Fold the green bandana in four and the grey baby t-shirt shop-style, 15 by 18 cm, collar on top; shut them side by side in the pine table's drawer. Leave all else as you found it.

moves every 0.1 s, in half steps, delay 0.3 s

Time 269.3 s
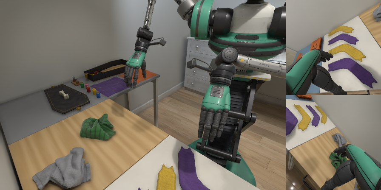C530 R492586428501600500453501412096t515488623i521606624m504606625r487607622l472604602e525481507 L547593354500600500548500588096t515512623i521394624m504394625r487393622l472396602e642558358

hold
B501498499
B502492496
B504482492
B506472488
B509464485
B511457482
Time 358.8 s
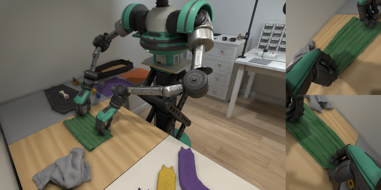C530 R410641442500600500449501414015t515533623i521562625m504564625r487562622l472564609e422564544 L444641408494600497587506548004t516458621i521439624m504438624r488439622l472437610e548577394

Rt502518491i499489496m500494498r500498500l500499500 Lt501489496i500508498m500505499r500502500l500502500
Rt502515493m500495499r500498500l500498500 Lt501491496i500507498r500502500
Rt502510496i499490497r500498500l500498500 Lt500493497r500502500l500502500
Rt501503499i500493498m500498500r500498500l500497500 Lt500495498i500506498r500502500l500502500
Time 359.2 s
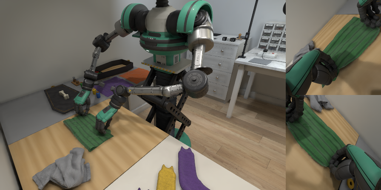C530 R410641442501600501449501414000t516546620i521558623m504560623r487560622l472562609e422564544 L444641408494600497587506548000t516454620i521441624m504440624r488441622l473439610e548577394

Rt501499501i500494499m500499500r500497500 Lt500499500i500504499m500502500
Rt500495503i500496499m500500501l500498500 Lt499501501i500503500m500501500
Rt500493504i500498500m500501501 Lt499503501i500501500r500501500
Rt500492504i500499500m500501501r500499500l500499500 Lt499504501l500501500
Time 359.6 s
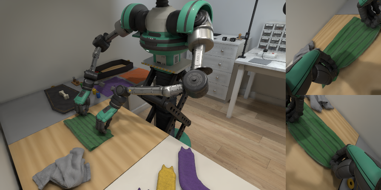C530 R410641442501600501449501414000t516552617i521557624m504557623r487558622l472560609e422564544 L444641408494600497587506548000t517454620i521441624m504441624r488443622l473441610e548577393

Rt500492504m500501501r500499500l500499500 Lt499505502r500501500
Rt500493503i500500501l500499500 Lt499504502i500499501m500499501
Rt500495502r500499500l500498500 Lt499503502i500498501
Rt500498501r500498500 Lt499503501
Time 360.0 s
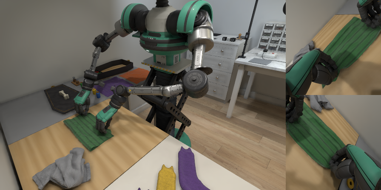C530 R410641442501600501449501414000t515547620i521557624m504557624r487555622l472558609e422564544 L444641408494600497587506548000t516457622i521442624m504442624r488444622l473442610e548577393

Li500499500r500501500l500501500
Rt500499500l501499500 Lm500501500
Lt499500500i500501500
Rt500498500r500501500l500501500 Lt500495499i500504500m500502500
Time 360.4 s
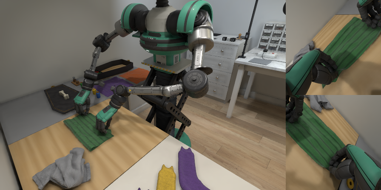C530 R410641442501600500449501414002t515540624i521556625m504558625r487553622l472555609e422564544 L444641408494600497587506548004t516460623i521441625m504441625r488445622l473443610e548577393

Rt500497501m500500501r500504500l500504500 Lt501490497i499506499m500503499
Rt500497501r500505500l500505500 Lr500501500l500501500
Rt500502501i500497501m500497501r500495500l500495500 Lt502486494i499508497m501505498r500502500l500502500
Rt500504500i500496500m500496500r500495500l500495500 Lt503475487i499515494m501508497
Rt500505500i500495500m500495500r500494500l500494500 Lt505468481i499519491m501510496
Rt500506500i500494499m500495500r500495500l500495500 Li500520491
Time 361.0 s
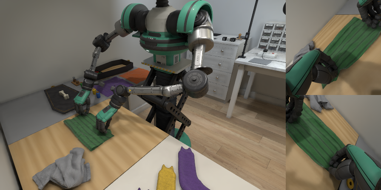C530 R410641442501600500449501414004t515538624i521556625m504557625r487556622l473558609e422564544 L444641408494600497587506548000t516457623i521443625m504443625r488446622l472444610e548577393

Rt500506500m500495500 Lt506468480m500510495
Ri500495499m500494500 Lr500501500l500501500
Rt501513495i499493497m500496498 Lt507468481i504521491
Rt503531487i498483492m501490495
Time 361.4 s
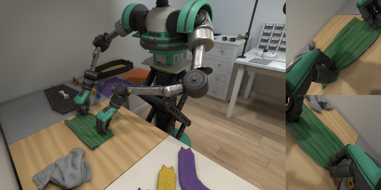C530 R410641442500600500449501414000t515541625i521552626m504552626r487549622l472552610e422564544 L444641408494600497587506548000t513455622i516443625m504446624r488448622l472446609e548577393

Rt506545476i497477488m502487493
Rt507546474i497476487m502486492
Rm503486493
Rt509536478m503489494
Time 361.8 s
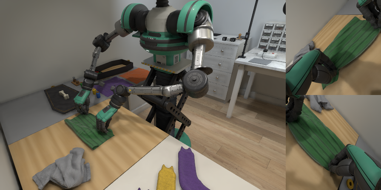C530 R410641442500600500449501414000t514542625i521549625m503550626r487547622l472549610e422564544 L444641408494600497587506548000t513455622i516442625m503446624r488448622l472447609e548577393

Rt508535478m503489494
Ri496477487m502488494
hold
hold
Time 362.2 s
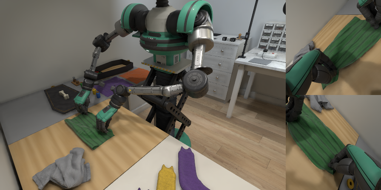C530 R410641442501600501449501414000t513552623i522548625m503548625r487547622l472549610e422564544 L444641408494600497587506548000t513455622i516442625m503447624r488449622l472447609e548577393

Li503522490
hold
Lt506469481
R500502500 L500500500i497518491r500501500
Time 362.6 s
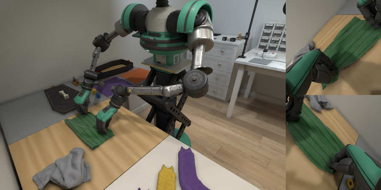C530 R410641442500600501449501414000t514553623i522548625m505548625r487547622l472549610e422564544 L444641408494600497587506548000t513454622i517442625m503447624r488449622l472447609e548577393

R500500500 L499498499
R500496500 L499494499
R500492500i496477488 L499490499
R499488499m501488493 L499488499t505475484
R500484497499500501500 L499486499m502507497
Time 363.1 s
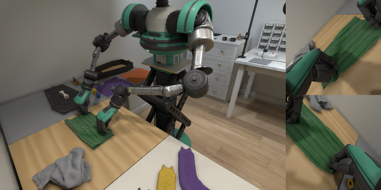C530 R410641442501600501449501414000t514553623i522548625m505548625r487547622l472549610e422564544 L444641408494600497587506548000t516448620i523446624m503448623r488449622l472447609e548577393

R499484499i496476487 L500484500
R500484500i496476487 L500484500501500499500
R500484500 L499486499
R500486500t501489502i500502501m501503500r500504500l501504500 L499486499
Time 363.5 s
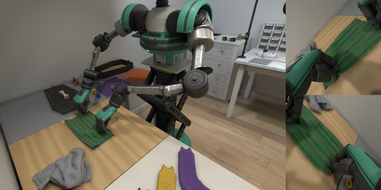C530 R410639442500600501449501414000t513553622i522549625m503547625r487547622l472549610e422563544 L444639408494600497587506548000t516448620i523446624m503448623r488449622l472447609e548576393

R499490499 L500490500
R499494499t500490501i501502500m501503500 L500492500
R500496500t499491501l500501500
Rt499493501m500502501
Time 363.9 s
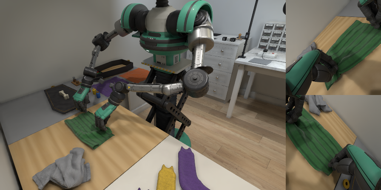C530 R410636442500600500449500414000t513553622i522549625m503548625r487548622l472550610e421562545 L444636408495600498587505548000t516448620i523445625m504447623r488449622l472447609e548575392

Rt498495500i501502500
Rt498496500m499502501
Ri502503501
Rt497495501i502506502m499504502r500501500l499501500 L500498500
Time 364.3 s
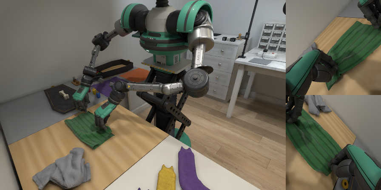C530 R410635442500600500449500414000t514549621i523548625m504548624r487551622l473553609e421562545 L444635408495600498587505548000t516448620i523445625m504447623r488449622l472447609e548575392

R501498499t497485502i503513503m498512503r500510501l498510501 L499496499
Rt496471502i503525505m498524503r500517501l499521501 L497494497
R501496499t497467502i502527503m499527502r500520500l500523500 L497492497
R501494501t500478500m501517499r499518500l501515499 L497490497
R501494501t502490500i499511499m502509498r500510499l501508499 L496488496
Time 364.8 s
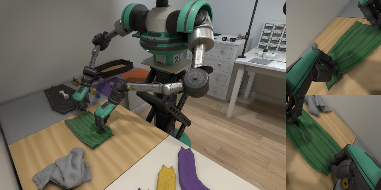C530 R410635442500600500449500414000t513547620i525551626m502550625r487554622l472555610e421562545 L444635407495600498587505548000t516448620i523445625m504447623r488449622l472447609e548575392

R501494501t502497501i499507499r501505499 L494486494
R503494500i498507498 L494486494
R503492500t501501501i498507498 L494484494
R503494500t501501501 L494484494
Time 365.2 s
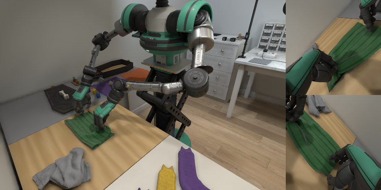C530 R410634442500600500449500414045t511515622i526573629m502576626r487576622l472578610e421562545 L443633407495600498587505548000t516448620i523445625m504447623r488449622l472447609e548574392

R503494500i499500498 L494484494
R503494500t501501501i499498498 L494486494
R503492500m501499500 L494486494e491490494
R503494500 L494486494e491488494
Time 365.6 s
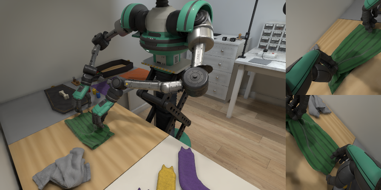C530 R410633442500600500449500414049t513515623i523580628m503578625r488578621l472580610e421561545 L442630405495600498587505548000t516448620i523445625m504447623r488449622l472447609e547573391

R503494500t501501501i499499500 L494486494
R501494501 L496488496
Rt501500500 L496490496
R501496501 L496492496
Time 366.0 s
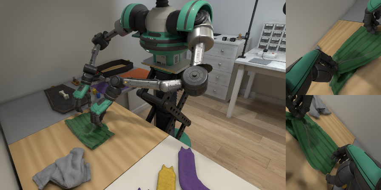C530 R411632442500600500449500414047t514516624i522578626m504577625r488578621l472580610e421561546 L441627404495600498587505548000t516448620i523445625m504447623r488449622l472447609e546571390

L497494497
R500498500
hold
hold
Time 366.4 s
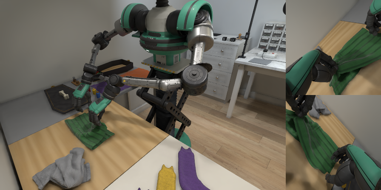C530 R411631442500600500449500414046t515516624i521577626m504577625r488578621l472580610e421561546 L440625404495600498587505548000t516448620i523445625m504447623r488449622l472447609e545570389

R504496501496498501500t500502500i500497500m500498500r500499500
R508494503492498503500t500503500m500499500r500497500l500497500
R516492504487496507500t501511499i500493499m500497499
R520488506482494510500t500502500i500498500m500499500
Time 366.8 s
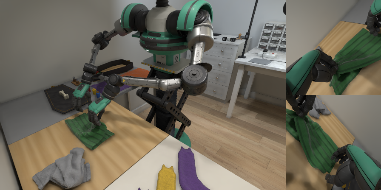C530 R411631442500600500449500414046t515516624i521577626m504577625r488578621l472580610e421560546 L440625403495600498587505548000t516448620i523445625m504447623r488449622l472447609e545570389

R527486507477492511500i500501500m500499500
R530486507475490511500
R534488505475490511500
R535490504473490513500
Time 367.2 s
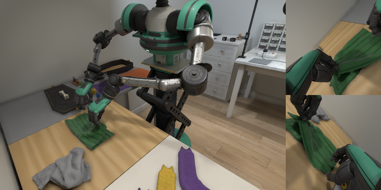C530 R414629443495599490452489413036t515522624i521572626m504575625r488575622l472577610e422560550 L440625403495600498587505548000t516448620i523445625m504447623r488449622l472447609e545570389

R535492501473490513500
R537494500473490513500
R537496497476490513500
R538500496476490513500t500502500i500496500m500497500r500497500l500499500
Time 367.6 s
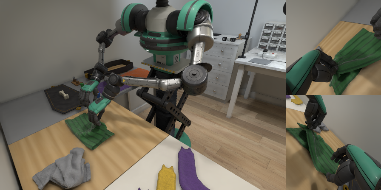C530 R421626443488595471459469414039t515520624i521574626m504575625r488575622l472577610e426560557 L440625403495600498587505548000t516448620i523445625m504447623r488449622l472447609e545570389

R538500493472490511500t500504500i500495500m500495500r500495500l500496500e534532517
R540504494470490510500t500501500i500499500m500498500
R541504493472492509500t501509499i500495499m500498500l500497500
R542506491472492509500t500501500i500499500m500498500
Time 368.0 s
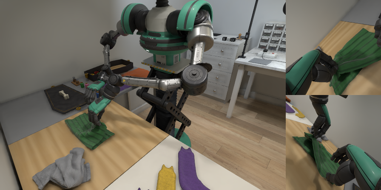C530 R428625441483587454468451419037t515521624i521572626m504573625r488573622l472576610e431564562 L440625403495600498587505548000t516448620i523445625m504447623r488449622l472447609e545570389

R542506488472492509500t500504499i500496499
R544508487472492509500t499498500i500501500m500499500
R545506486472492509500
R549508484472490509500t500498501
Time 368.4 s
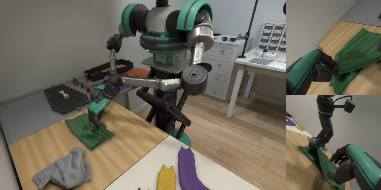C530 R436625439481575437476434429028t515526624i521568625m504570625r488570621l472573610e440573565 L440625403495600498587505548000t516448620i523445625m504447623r488449622l472447609e545570389

R549508481470490510500
R551510480472492509500
R547510481473492507500
R542510483477492506500
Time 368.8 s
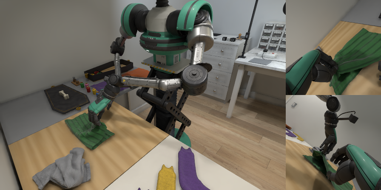C530 R445627436481560423484420442030t515524624i521569625m504569625r488570621l472572610e446579563 L440625403495600498587505548000t516448620i523445625m504447623r488449622l472447609e545570389

R531510486482494504500
R523508489487496504500
R511502494
hold
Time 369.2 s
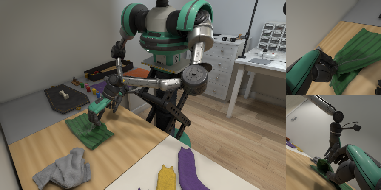C530 R454628432482545412491410456030t515524625i521569625m504569625r488570621l472572610e448585556 L440625403495600498587505548000t516448620i523445625m504447623r488449622l472447609e545570389

hold
hold
R500500500 L501500501501500496500
L501502501504500493500
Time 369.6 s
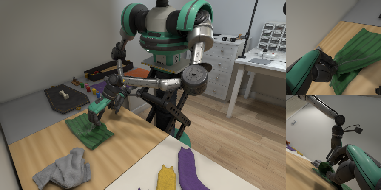C530 R456628431483541410492409460030t515524625i521569625m504569625r488570621l472572610e449587553 L440625403495600498587505548000t516448620i523445625m504447623r488449622l472447609e545570389

L503504503506500489500
L503508503508500486500
L503510506510500482500
L504510504511500480500
L504510507513500479500
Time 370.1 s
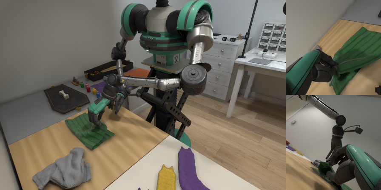C530 R456629431483541410492409460030t515524625i521569625m504569625r488570621l472572610e449587553 L440626404500600500587500549000t516448620i523445625m504447623r488449622l472447609e544570390

L506510506513500479500
L506512506511500477500
L506512506511500477500
L506512506513500479500
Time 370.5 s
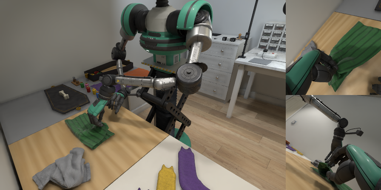C530 R456629431483541410492409460030t515524625i521569625m504569625r488570621l472572610e449587553 L441628405513599508587485548000t516448620i523445625m504447623r488449622l472447609e539569390

L506510506513500479500
L504510504511500480500
L504510504508500483500
L503508503507500487500
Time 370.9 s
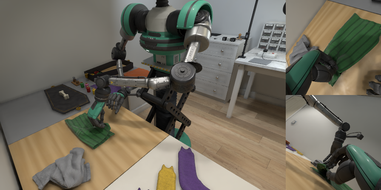C530 R456629431483541410492409460030t515524625i521569625m504569625r488570621l472572610e449587553 L443630407528595516583468546000t516447619i523445625m504447623r488449622l472447609e534568392

L503504503506500491500
hold
hold
hold
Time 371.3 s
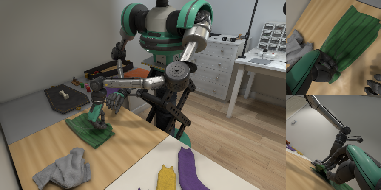C530 R456629431483541410492409460030t515524625i521569625m504569625r488570621l472572610e449587553 L444632408539589522578455543000t516447619i523445625m504447623r488449622l472447609e529568395

L500500500
hold
L500504500
L500510500
L499512499
L499512499
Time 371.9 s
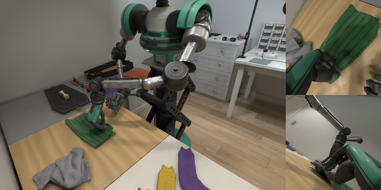C530 R456629431483541410492409460030t515524625i521569625m504569625r488570621l472572610e449587553 L445632408541588523577453543000t516447619i523445625m504447623r488449622l472447609e528568395

L497506497
L497504497
L494500494
L490500493
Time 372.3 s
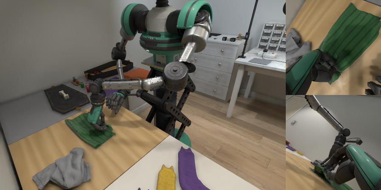C530 R456629431483541410492409460030t515524625i521569625m504569625r488570621l472572610e449587553 L444634407541588523577453543000t516447619i523445625m504447623r488449622l472447609e528569396

L489498492
L489498492
L489498492
L489498492
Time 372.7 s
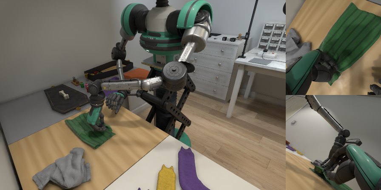C530 R456628431483541410492409460030t515524625i521569625m504569625r488570621l472572610e449587553 L443635406541588523577453543000t516447619i523445625m504447623r488449622l472447609e527568396

L490498493499500501500
L490500493
L491500494497500503500
L491498494
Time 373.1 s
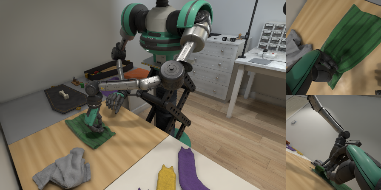C530 R456629431483541410492409460030t515524625i521569625m504569625r488570621l472572610e449587553 L441635405541588523577453543000t516447619i523445625m504447623r488449622l472447609e524568397

L491498492
L491498492499500501500
L494498494
L497498497500500503500
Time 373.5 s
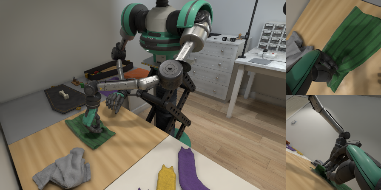C530 R456629431483541410492409460030t515524625i521569625m504569625r488570621l472572610e449587553 L439635404539589522578455543000t516447619i523445625m504447623r488449622l472447609e523567398

hold
L500500500
hold
hold
